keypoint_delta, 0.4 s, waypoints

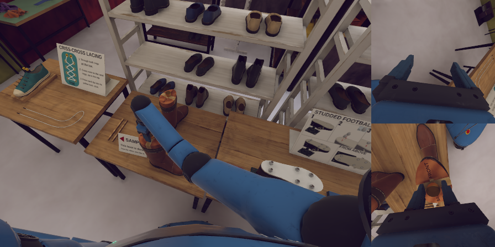R -171 706 434, 0 100 0, -37 0 -93, 42. L -659 686 32, -57 82 10, -36 -35 87, 94. Base. Head -6 54. Camera 1044, 0 81 58, 100 0 0

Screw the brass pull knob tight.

R500500499446500497552501505 L500500500 B500500500
